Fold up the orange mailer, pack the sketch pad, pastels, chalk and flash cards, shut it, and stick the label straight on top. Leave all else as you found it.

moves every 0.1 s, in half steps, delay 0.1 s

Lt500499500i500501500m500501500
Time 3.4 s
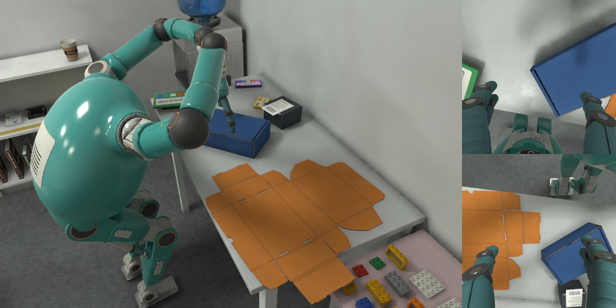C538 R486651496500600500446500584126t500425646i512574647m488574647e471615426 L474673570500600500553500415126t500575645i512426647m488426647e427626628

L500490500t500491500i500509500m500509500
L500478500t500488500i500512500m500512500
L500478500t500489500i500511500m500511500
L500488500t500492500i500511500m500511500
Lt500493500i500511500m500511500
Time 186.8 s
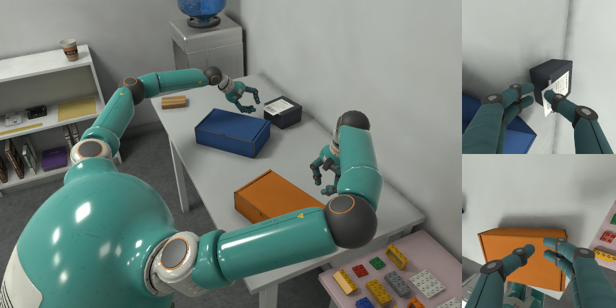C538 R559675440484597519563524427013t500485645i512515647m488515647e546620357 L518688573566571525566429525016t500517646i512484646m488484647e410643528

L533516495
L538504485t500496500i500504500m500504500
L539498479t500496499i500502499m500503499
L537498480t500493497i500505498m500505498
L524500486t500495500i500505500m500505500
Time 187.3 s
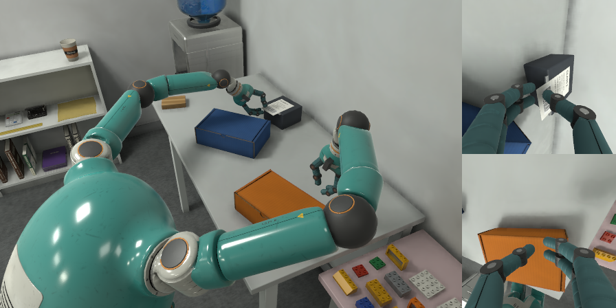C538 R559675440484597519563524427013t500485645i512515647m488515647e546620357 L526691571566571525566429525010t500514646i512486647m488487647e419646527

L512498492m500503501
Lt500498501i500503501m500503501
L503498498t500503500i500505500m500505500
L502500499t500499500i500501500m500501500
Lt500496499i500502499m500503499
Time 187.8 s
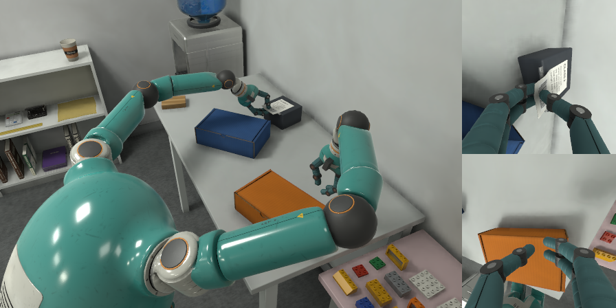C538 R559675440484597519563524427013t500485645i512515647m488515647e546620357 L530691569566571525566429525001t500509645i512492647m488491647e422645526

Lt500492497i500503498m500504497
Lt500491496i500505497m500507496
hold
Lm500507497
L498498501502500499500m500507497
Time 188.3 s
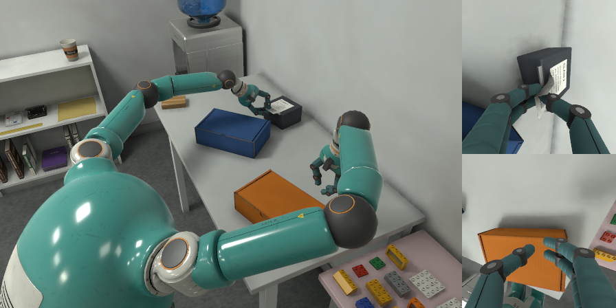C538 R559675440484597519563524427013t500485645i512515647m488515647e546620357 L530690569567570525566429525000t500508645i512496644m488492646e422645526

L501480502504500488500i500502500
L503458505508500476500
L507448507510500472500
L511442510508500476500t500494498i500503499
L512424507506502487500i500504498m500504499
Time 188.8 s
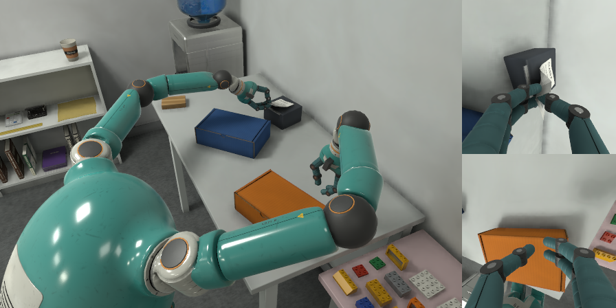C538 R559675440484597519563524427013t500485645i512515647m488515647e546620357 L531683570576559529555419521000t500505644i512496645m488495645e417645527

L508408502501500497500i500505498e508460490
L507414474
L503434443499498503500
L497466418499498503500
L493492402499498503500
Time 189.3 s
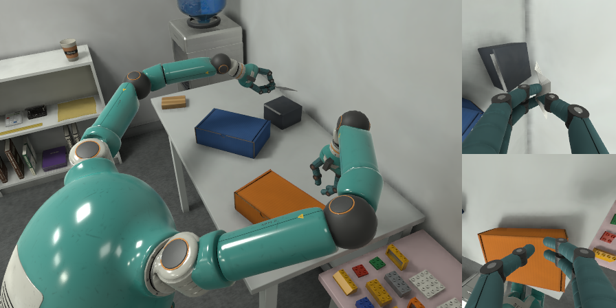C538 R559675440484597519563524427013t500485645i512515647m488515647e546621357 L534662565579554530551416519000t500505644i512496645m488495646e416635526

L493502395
L495502393497498502500
L494502396i500506497
L496502395498498504500
L495502393
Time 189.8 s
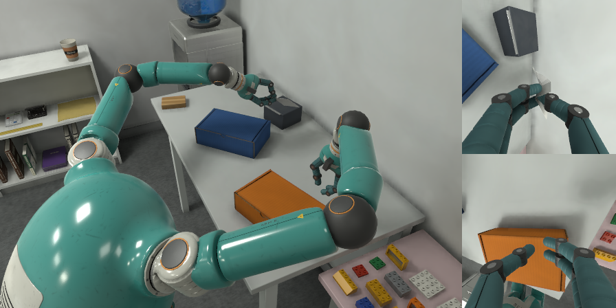C538 R559675440484597519563524427013t500485645i512515647m488515647e546621357 L532661537577556531552417521000t500505644i512496645m488495646e412629525

L496502395t500497499i500503499m500502500e519482490
L496502395498498501500e526476485
L493502395498498504500
L493502395498498504500i500504498
L494502396
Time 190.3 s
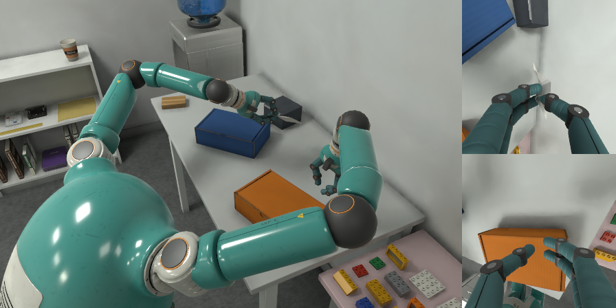C538 R559675440484597519563524427013t500485645i512515647m488515647e546620357 L530661505575558532553419523000t500506645i512497645m488495646e420623520

L496502395499498503500
L494502396e557476463
L494500396499498503500e558474457
L494500396e560478453
L495502393498498501500e561478448
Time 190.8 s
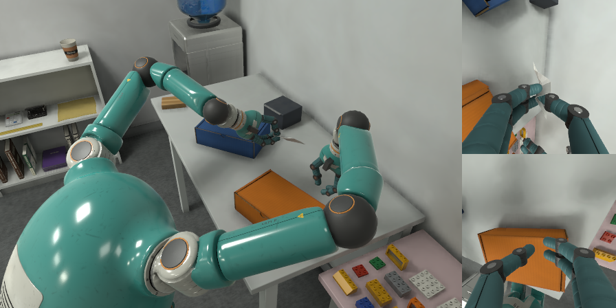C538 R559675440484597519563524427013t500485645i512515647m488515647e546620357 L528661476573559533554420524000t500506645i512497645m488495646e436618510

L496502395498498501500e562476438
L494502396499498503500
L494500396499498503500
L496500395498498501500
L494502403498498501500
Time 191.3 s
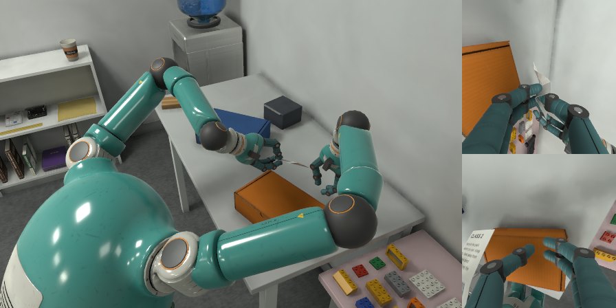C538 R559675440484597519563524427013t500485645i512515647m488515647e546620357 L526662447572561534555421526000t500506645i512497645m488495646e453613491

L497500440
L498500479
L500500500498500501500
hold
hold
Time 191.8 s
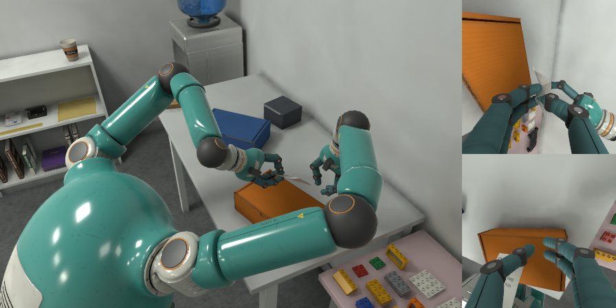C538 R559675440484597519563524427013t500485645i512515647m488515647e546620357 L526662437571562534555421527000t500506645i512497645m488495646e457612485

L494510506514510510500e494490499
L488524510527518518500
L488538508525516517500
L494550502518512510500
L494554494511506502500
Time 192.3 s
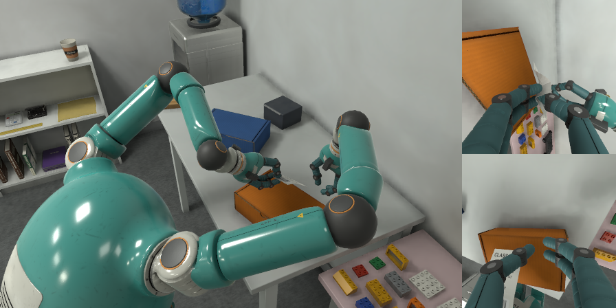C538 R558675440484597519563524427013t500485645i512515647m488515647e546620357 L524667438568564536565425510000t500506645i512497645m488495646e457611484

L489552490
L487548487498500501500
L485544488496500505500e512514492
L488536489490500511500
L492528491488500515500
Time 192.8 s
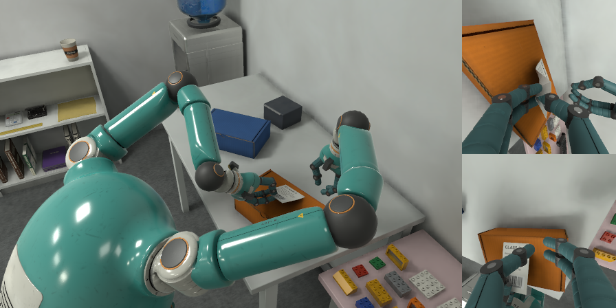C538 R559675440484597519563524427013t500485645i512515647m488515647e546620357 L521681435568564537567426506000t500506645i512497645m488495646e461617482

L496516498492500510500
hold
hold
R468512506 L500500500500502500500
R435522514 L499500503
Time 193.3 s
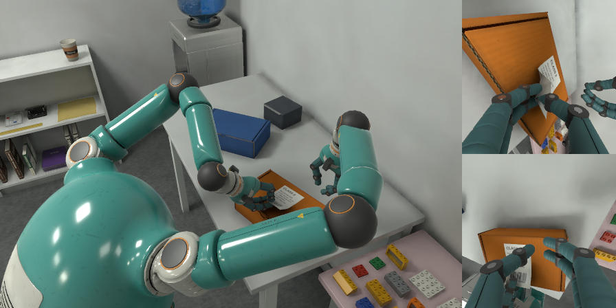C538 R559675440484597519563524427013t500485645i512515647m488515647e546620357 L520685434563570533572431510000t500506645i512497645m488494646e462619483

R422524516500498500500 L498500504500502500500
R422524516 L499502503500502500500
R424526516 L499502503500502500500
R431526515e497492517 Lm500501500
R456526510e497494514
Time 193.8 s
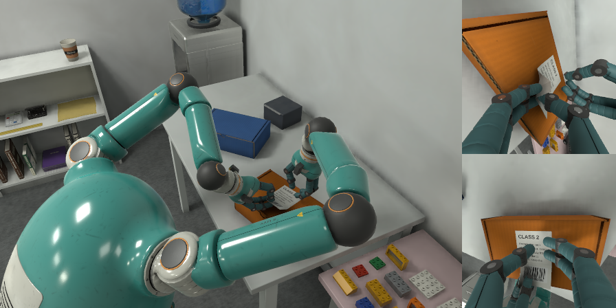C538 R539682444485597519564524427013t500485645i512515647m488515647e546620358 L519685435564570531572431508000t500506645i512497645m488495646e461619484

R485526503
R500522500
R502520499 Lt500496499i500505498m500503499
Lt500495498i500507496
R498516501m500505502 Lm500504498
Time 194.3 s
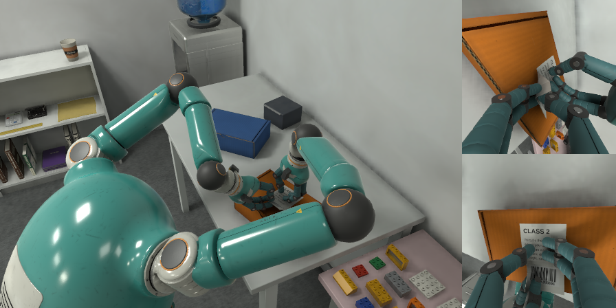C538 R534686445485597519564524427010t500485645i512513645m488511645e546620360 L519685435564570531572431508000t500505645i512496646m488494647e461620485

Ri500503502m500506503 Lt500494497i500508496m500505498
hold
Rm500507504 Lt500495498i500506497m500503499
R498512501i500504502m500508504 Lt500499499i500502499m500501499
R498510501i500505503m500509505 Lt500501500i500499500m500499500
Lt500502500i500498500m500498500
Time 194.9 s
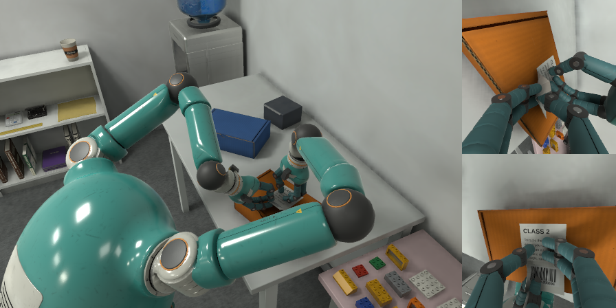C538 R533686445485597519564524427011t500485645i512513646m488512645e546620360 L519685435564570531572431508000t500506645i512496645m488493647e461620485

Rm500509504 Lt500504500i500496500m500497500
Ri500504502m500509504 Lt500505500i500496500m500496500
Lt500508500i500490500m500492499
Rm500510504 L500500500t500507500i500489500m500493499
Ri500504502 Li500490501m500494499
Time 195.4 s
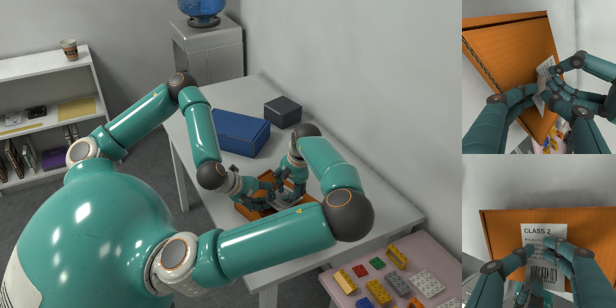C538 R533686445485597519564524427011t500485645i512514647m488513646e546619360 L519685435564570531572431508008t500513645i512488646m488486647e461620485

Rm500511504 L496500498
L491498494i500501501
L488498489i500503500
Ri500505502m500512504 L486498485
L483496485i500502500m500499499
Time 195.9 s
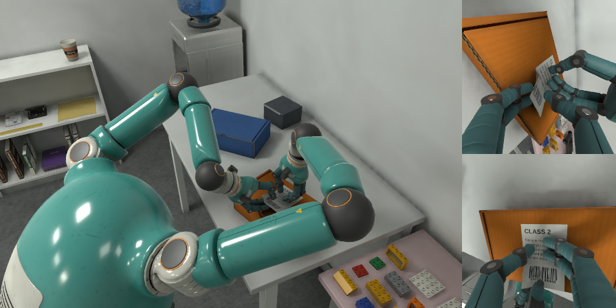C538 R533686445484597519564524427011t500485645i512514647m488513646e546619360 L518684434564570532572431509016t500516645i512483647m488483647e461619484

Rm500512504 L484498487m500500499
L483496485m500501499
Rm500513504 L484496487m500502499
L488498489
Ri500506502 Lm500502499
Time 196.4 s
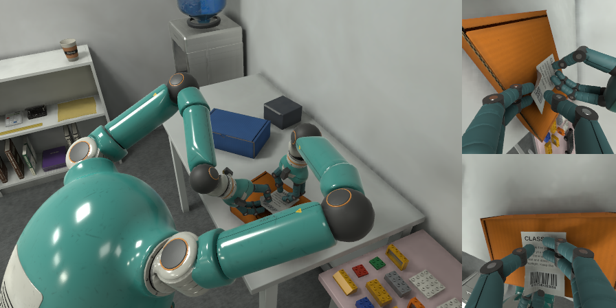C538 R533686445484597519564524427012t500485645i512514647m488513646e546619360 L515684431564570531572431508015t500516645i512485647m488483647e462619482

Rm500513504
R504514499498498501500 Lm500501500
hold
Rm500514504
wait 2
L504500502
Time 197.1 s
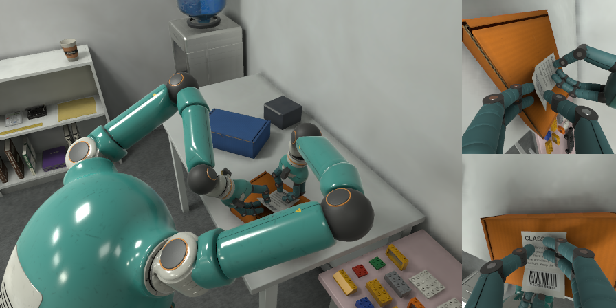C538 R533686445484597518564525427012t500485645i512514647m488514647e546620360 L514684430564570531572431508014t500516645i512485647m488485646e462618482

Ri500506502 L504502502
Ri500506501
hold
Rm500514504
Rm500515504
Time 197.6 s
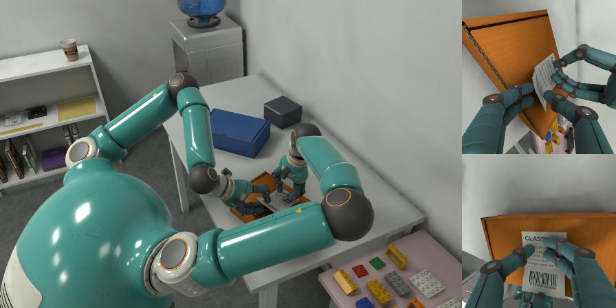C538 R533686445484597518564525427013t500485645i512515646m488514647e546620360 L515684431564570531572431508014t500516645i512485647m488485646e462618482

L499500498
L495500496
L493500493
Ri500504502 L493500493
L492498491
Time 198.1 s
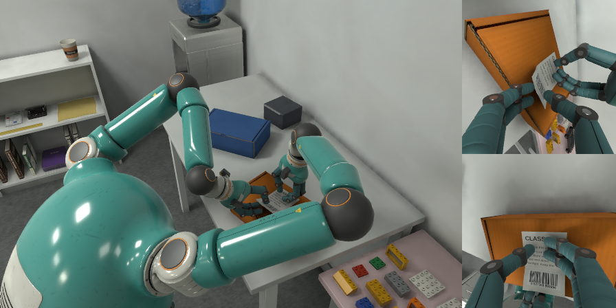C538 R533686445484597518564525427013t500485645i512516646m488514646e546620360 L513684429564570531572431508014t500516645i512485647m488485646e462618481

L491498489
Ri500503502 L493500493
hold
Rm500515504
hold
R506514498500500500500
Ri500503502 L511502505493494504500
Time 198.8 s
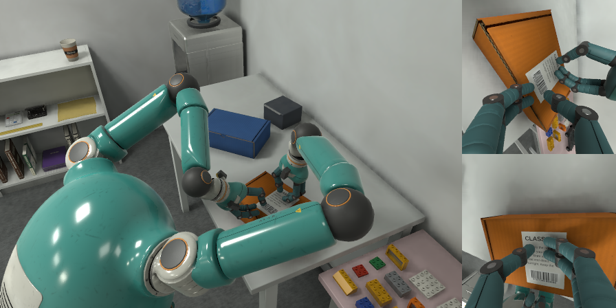C538 R533686445484597518564525427013t500485645i512515647m488514647e546620360 L511683428564570531572431508014t500516645i512485647m488485646e463618480

L525502512483484511500e497506514
L533500517478476514500
Rm500515504 L535500517477474513500
Ri500503501 L534502519477476513500
L534500519478476514500
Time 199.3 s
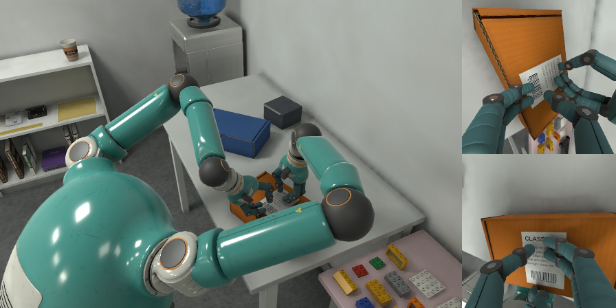C538 R533686445484597519564525427013t500485645i512515647m488514647e546619360 L517684431552580530575440529014t500516645i512485647m488485646e463620483

L530506516485482510500
L520516513493492504500
L511522510
L505520504
L499516498
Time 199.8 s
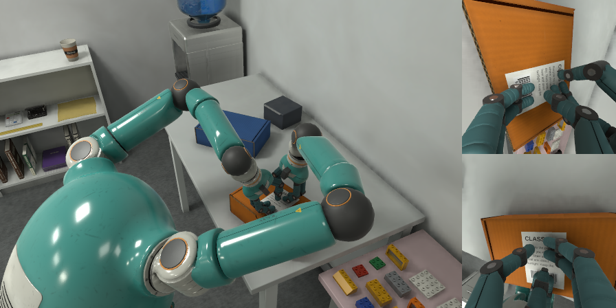C538 R533686445484597519564525427013t500485645i512515647m488514647e546619360 L523686434542587526574450545013t500516645i512486646m488485646e464625485

R508514502 L495512496
R509514503m500515504 L493510493i500495501m500496502
R512514504 L492508491i500493502m500494503
R512514504 L489508490i500492503m500492503
R511514505 L488508489i500491503
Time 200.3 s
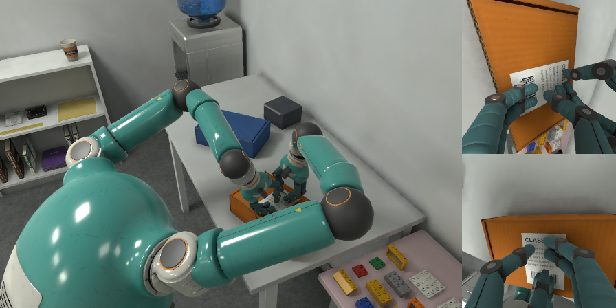C538 R534686446483597518564525427013t500485645i512515647m488515647e546620361 L521687433543587526574450545009t500516645i512490644m488490645e464625484

R511514505 L490508492i500490504m500490504
Li500489504m500489504
Ri500502501 L499508498i500488504m500488504
Li500488504m500488504
Rt500498500i500503500m500515503 Lt500501500i500487504m500486504
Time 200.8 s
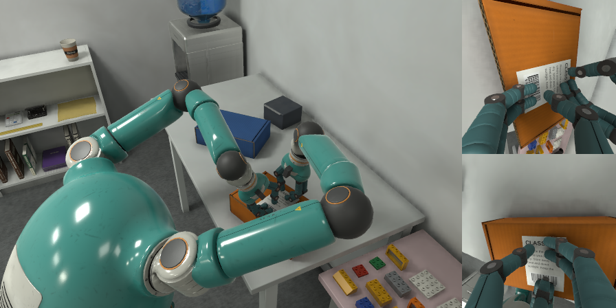C538 R534686446483597518564525427013t500485645i512515647m488516647e546620362 L520687432543586526573450545010t500516645i512489645m488489645e464625484

R507488493t500490500i500513500m500524502 L492484503t500509500i500477503m500476503
R511450483t500484500i500522499m500533500 L484446508t500516501i500467502m500466502
R522428464i500515499 L470428524i500470499m500470499
R536436443i500506499m500500498 L453436548t500508500i500494498m500494498e448460548
R546450429i500499500m500488499e490498434 L444450563i500507499m500508499
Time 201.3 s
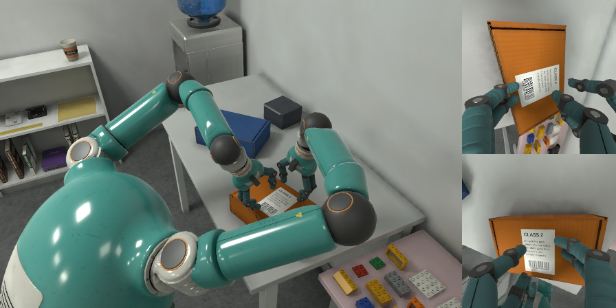C538 R538675441484597519564525427052t500470645i512532646m488545647e545618357 L515676436543587526574450545055t500530646i512458647m488458648e460620487

R552456425e493510435 L442456569i500511500m500512500
R552458425m500492500e497518440 L441458570i500508500m500508500
R553460424 L441460570
R538470444 L458472552
R515488476 L481488522
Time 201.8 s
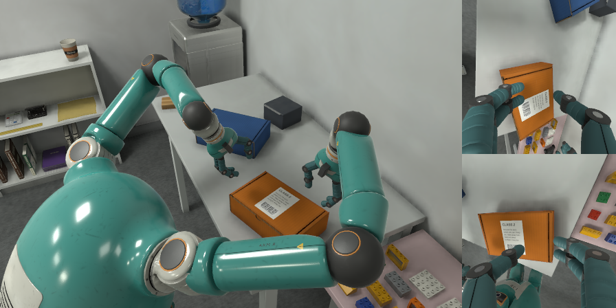C538 R552663420484597519564525427045t500468645i512531646m488531647e543621339 L499664455543586526574450545046t500532646i512469647m488469647e441613504

hold
hold
hold
hold
hold
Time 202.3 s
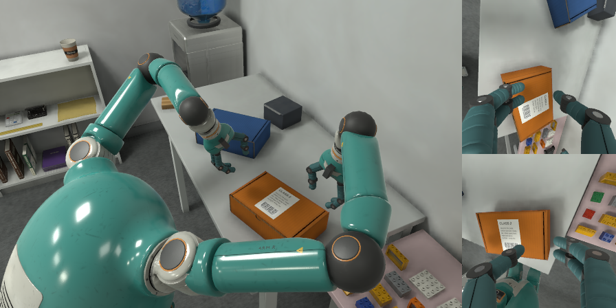C538 R553663419484597518564525427045t500468645i512531646m488531647e543621337 L498663456542587526574450545045t500532645i512469647m488469647e438613507

L500500500
hold
hold
hold
hold
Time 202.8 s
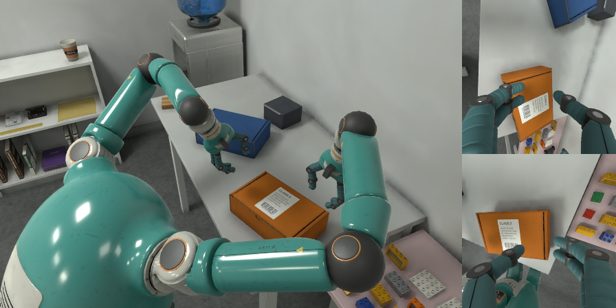C538 R553663419484597518564525427045t500468645i512531646m488531647e543621337 L498663456542587526574450545045t500532645i512469647m488469647e438613506

done
